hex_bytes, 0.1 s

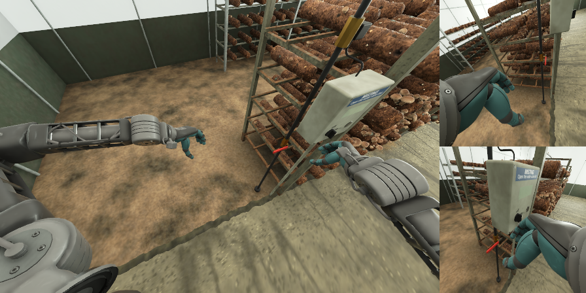R 340 425 273, -27 87 41, 73 -9 68, 50, tips 15 15 124, 21 79 125, 4 80 125, -12 80 122. L -92 484 343, 26 96 -10, -50 5 -87, 64, tips 15 -8 124, 21 -86 125, 4 -87 125, -12 -88 122. Base. Camera 1487, 0 81 59, 100 0 0

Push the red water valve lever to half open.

78B8627D97D68A982F7A68008008008008008008008008008008008008667778F180B8627CF6D58007EB800800812800800813800800814800800800800
